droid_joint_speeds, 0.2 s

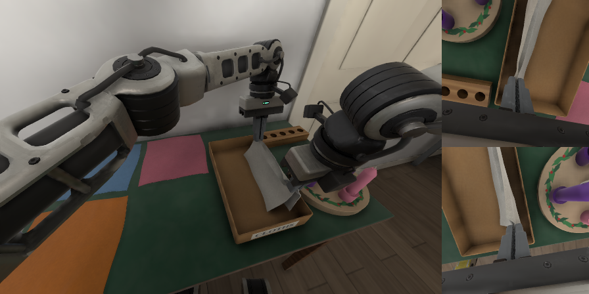R joints 123 54 -108 141 -81 77 70, 307 -159 837, 18 5 -98, 25 -97 0, 3. L joints 101 -20 -102 30 -62 96 -116, 482 -114 836, -19 -5 -98, -25 97 0, 3. Torso joints 227. Base. Head 0 41. Camera 124 0 1108, 75 0 -66, 0 -100 0

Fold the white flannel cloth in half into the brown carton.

[0.13, 0.08, 0.14, -0.08, 0.26, 0.15, -0.16, 0.97, 0.09, -0.21, 0.05, -0.41, 0.02, 0.21, -0.14, 0.98, 0.000, 0.000, 0.000, 0.00, 0.00, 0.00]
